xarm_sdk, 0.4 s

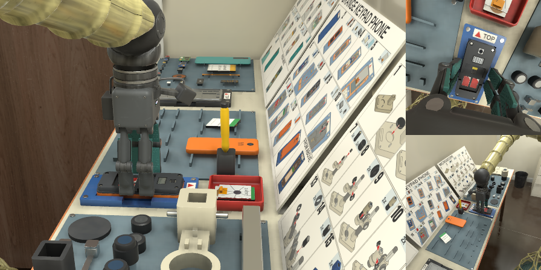R 579 -137 32, 0 0 -100, 0 -100 0, 60. Base. Camera 726 -852 404, -7 92 -39, 100 7 0
arm.set_servo_cartesian([579.5, -136.6, 31.8, 179.7, 0.3, 0.0])
arm.set_gripper_position(456)
base.move(0.0, 0.0, 0.0)

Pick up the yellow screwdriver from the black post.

arm.set_servo_cartesian([583.4, -133.9, 61.4, 179.6, -0.2, 0.0])
arm.set_gripper_position(395)
base.move(-0.1, 0.0, 0.0)
